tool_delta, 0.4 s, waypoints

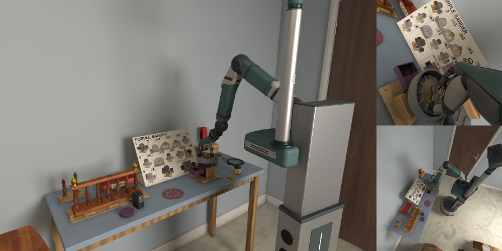R 111 536 1435, 11 99 12, -82 2 57, 17, tips 17 24 107, 17 68 107, 6 44 63. Base. Camera 684, 0 23 97, 100 0 0

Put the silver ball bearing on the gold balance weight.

R500500507499500500485t501504498i501496498m500500500 B500500500
